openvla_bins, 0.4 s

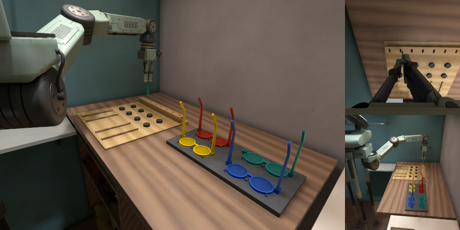R -133 -191 945, -6 93 37, 63 32 -70, 4. Base. Camera 1135, 3 -93 -37

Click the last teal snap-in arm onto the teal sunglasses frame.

157 130 98 125 180 149 0 128 128 128
